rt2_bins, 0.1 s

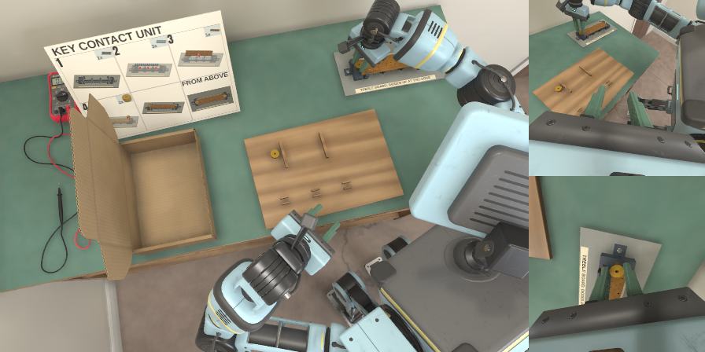R 688 -215 50, 0 0 -100, 100 5 0, 24. L 367 185 267, 14 -78 -61, -98 -18 0, 40. Base. Camera 353 355 1049, 20 -14 -97, -55 -83 1

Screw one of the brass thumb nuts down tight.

0 128 128 128 128 128 83 254 128 128 128 128 128 128 163 128 128 128
